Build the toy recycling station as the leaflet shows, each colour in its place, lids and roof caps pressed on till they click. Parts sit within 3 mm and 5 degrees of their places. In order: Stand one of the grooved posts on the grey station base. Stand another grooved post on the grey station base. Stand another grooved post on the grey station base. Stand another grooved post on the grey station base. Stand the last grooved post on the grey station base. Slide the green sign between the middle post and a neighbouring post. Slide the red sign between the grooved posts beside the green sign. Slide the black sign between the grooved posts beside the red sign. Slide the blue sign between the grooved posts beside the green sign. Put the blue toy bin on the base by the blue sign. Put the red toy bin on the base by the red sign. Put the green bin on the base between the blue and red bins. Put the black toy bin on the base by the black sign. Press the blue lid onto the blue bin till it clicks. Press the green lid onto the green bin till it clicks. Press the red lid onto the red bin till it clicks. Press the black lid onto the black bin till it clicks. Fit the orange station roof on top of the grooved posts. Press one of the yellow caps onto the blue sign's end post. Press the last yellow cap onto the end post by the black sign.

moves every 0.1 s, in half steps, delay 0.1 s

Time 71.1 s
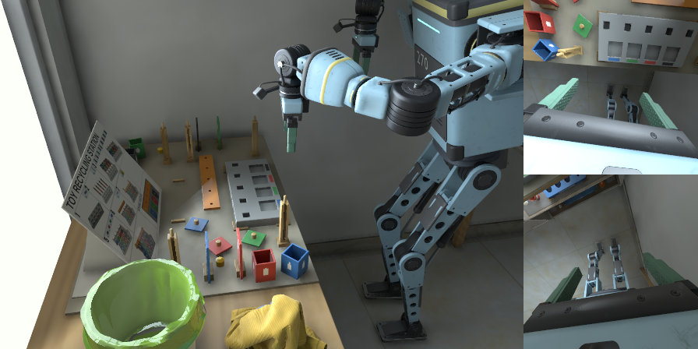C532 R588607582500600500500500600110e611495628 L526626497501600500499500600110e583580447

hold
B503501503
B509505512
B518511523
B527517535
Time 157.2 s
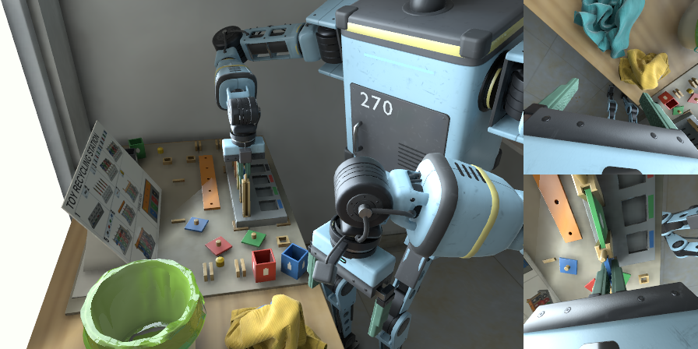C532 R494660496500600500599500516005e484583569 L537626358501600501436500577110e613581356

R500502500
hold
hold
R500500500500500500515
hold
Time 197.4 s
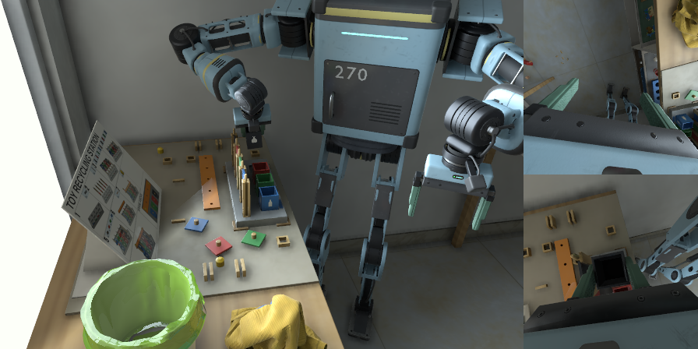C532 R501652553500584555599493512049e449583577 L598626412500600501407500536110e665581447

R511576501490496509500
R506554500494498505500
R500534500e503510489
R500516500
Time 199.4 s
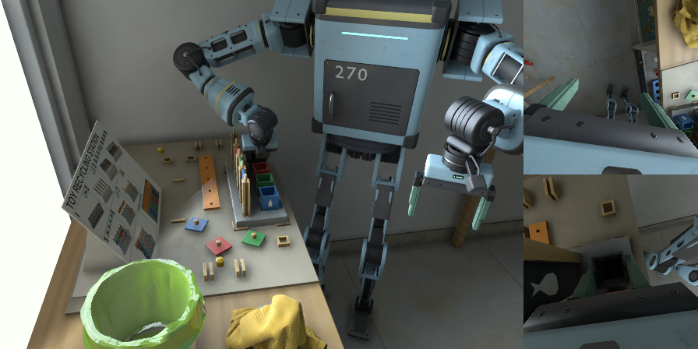C532 R503675554492587549599500516049e452595570 L598626412500600501407500536110e665581447

hold
hold
R500500500500500500514
R500500500500500500509
hold
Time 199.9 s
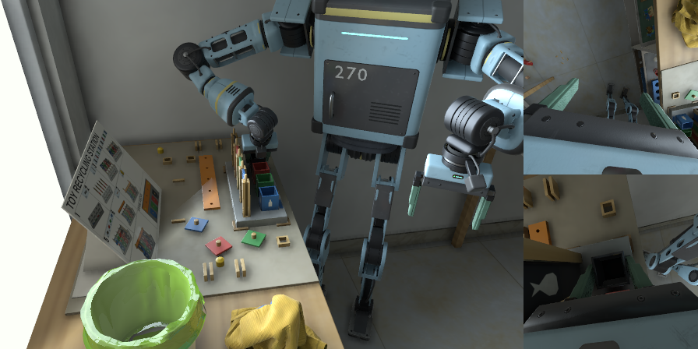C532 R503675554492587549599500516059e452595571 L597626412500600501407500536110e665581447

hold
R500494500
R499482501
R499464499
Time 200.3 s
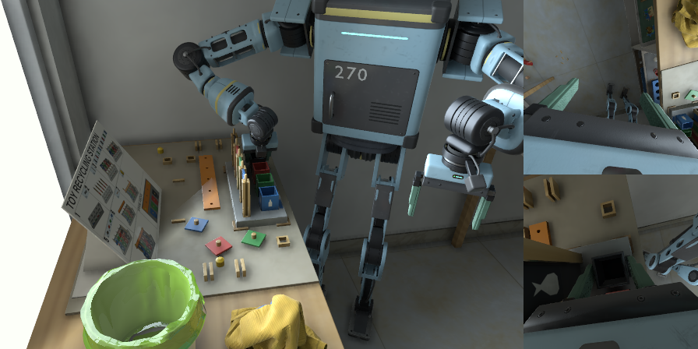C532 R503673554492587549599500516058e452594571 L597626412500600501407500536110e665581447

R503444492
R507432478499496499476
R506428454494494497500
R500428435492494497500
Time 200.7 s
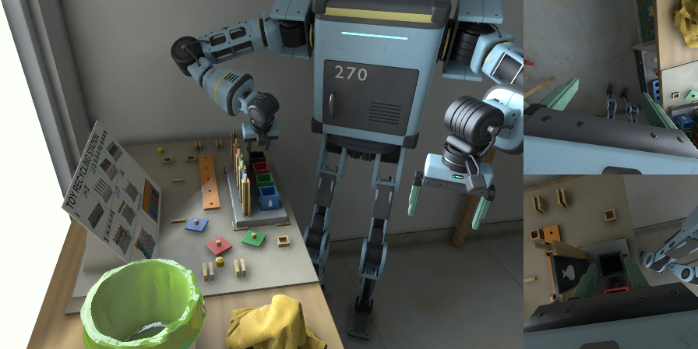C532 R504659549492588547598499518034e451590570 L598626412500600501407500536110e665581447

R482430430490492495500
R464436430487492495500
R448446428486492494500
R440462428486490494500e494466508
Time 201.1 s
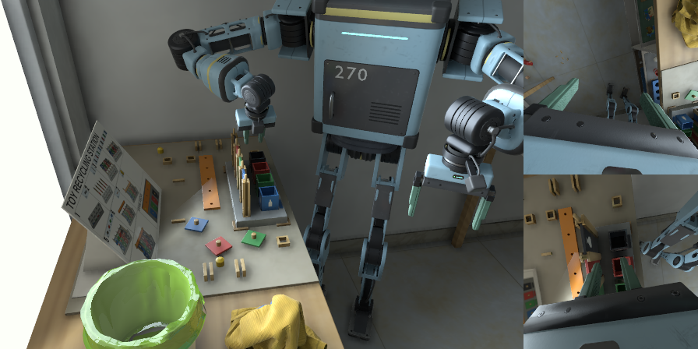C532 R499646535492592539597498524034e450585568 L598626412500600501407500536110e665581447

R436484420486490494500e496476501
R437504419485490492500
R437522419483488494500
R440538422482488495500
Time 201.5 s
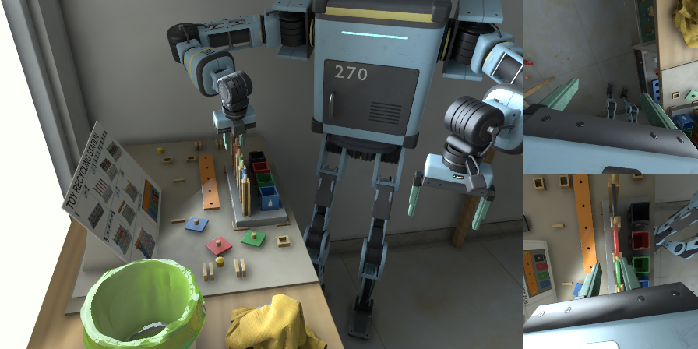C532 R483644515496596527594495533034e449580568 L598626412500600501407500536110e665581447

R443550425482488495500
R445558428483488496500
R448564428483488496500
R452566430483488496500
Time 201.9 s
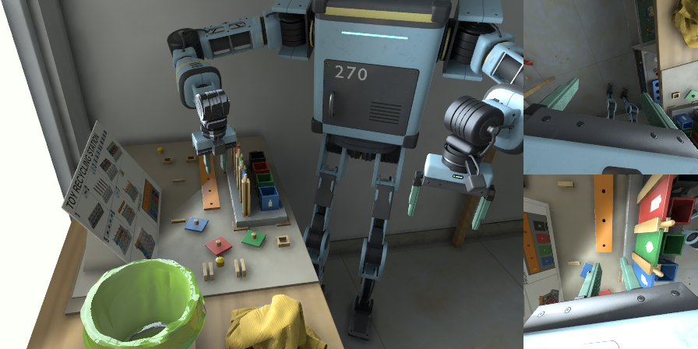C532 R471656499498599515591496541034e450584563 L597626412500600501407500536110e665581447

R454566431483490496500
R458564436485490498500e510522467
R466558447486492499500e510520469
R474550459489494499500
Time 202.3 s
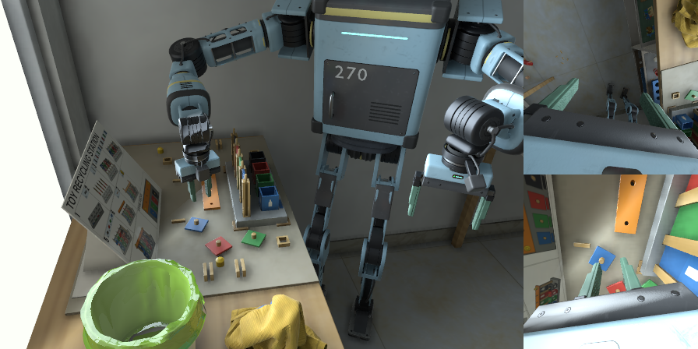C532 R462668487500600505588498548034e452588557 L597626412500600501407500536110e665581447

R485538478492496500500
R496526490
R500514497
R500506500
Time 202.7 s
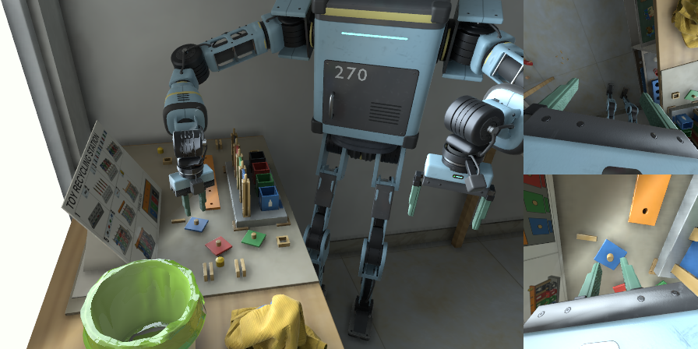C532 R459676482500600500587500550034e454592553 L598626412500600501407500536110e665581446

R500502500
hold
hold
R500512500
R499526501
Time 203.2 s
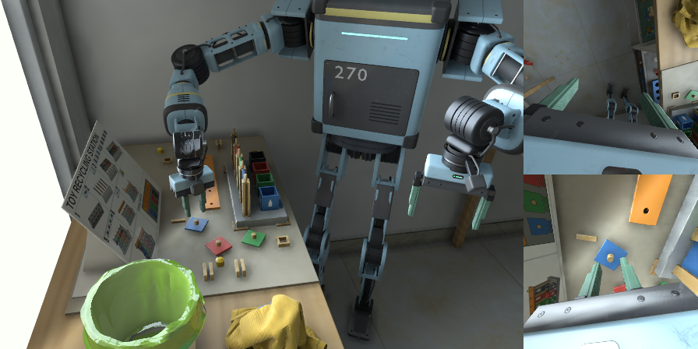C532 R459676482500600500587500550034e454592553 L598626412500600501407500536110e665581446

R499536501500502500500
R499540501
R500534500
R500522500
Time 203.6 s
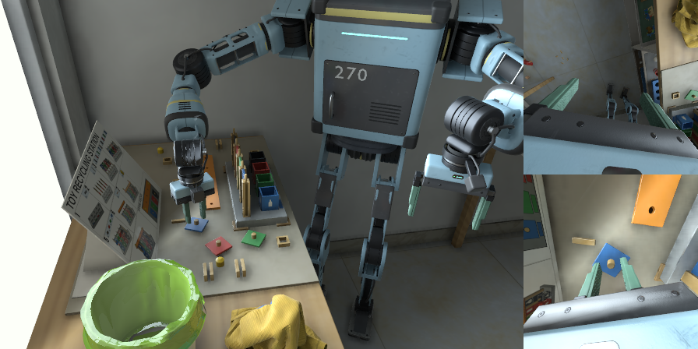C532 R459684482500600500587500549034e456597552 L597626412500600501407500536110e665581446

R500510500
hold
hold
R499504501500500500466
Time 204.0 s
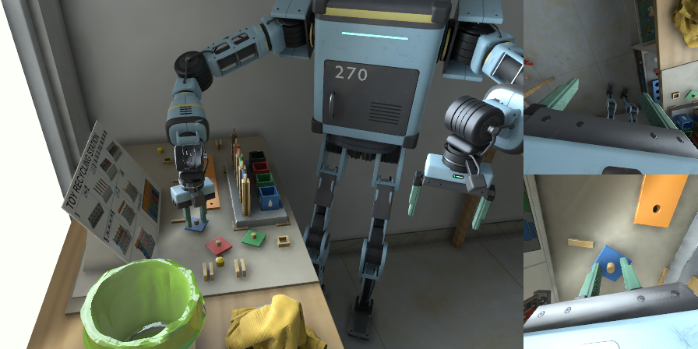C532 R459685482500600500587500549034e456597551 L598626412500600501407500536110e665581446

hold
hold
hold
hold
